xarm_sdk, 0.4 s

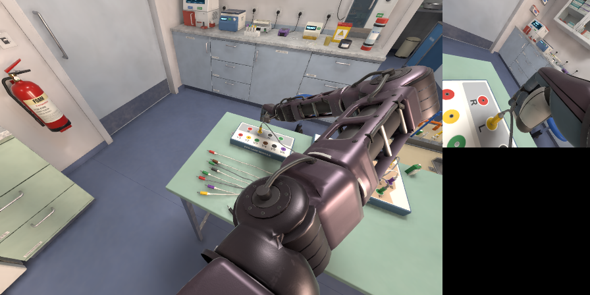R 263 -659 952, 24 -13 -96, 68 -68 26, 0, tips 18 37 68, 14 42 105, 5 36 62, -9 33 56, -19 32 51. Base. Head -56 48. Camera 93 -70 1412, 37 -56 -74, -83 -55 0
arm.set_servo_cartesian([262.9, -658.7, 951.9, 164.8, -4.5, 46.3])
arm.set_gripper_position(0)
arm.move_thumb(18.2, 37.3, 67.5)
arm.move_index(14.4, 42.2, 105.3)
arm.move_middle(5.3, 36.4, 62.3)
arm.move_ring(-8.6, 33.4, 56.2)
arm.move_little(-18.6, 32.5, 50.5)
base.move(0.0, 0.0, 0.0)
head.move(-56.5, 47.6)

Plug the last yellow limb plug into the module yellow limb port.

arm.set_servo_cartesian([256.5, -651.6, 940.2, 164.8, -4.5, 46.3])
arm.move_thumb(18.4, 37.5, 67.9)
arm.move_index(14.9, 40.0, 104.7)
arm.move_middle(5.3, 36.4, 62.1)
arm.move_ring(-8.3, 33.1, 56.3)
arm.move_little(-18.5, 32.5, 50.4)
base.move(-0.2, 0.0, 0.0)
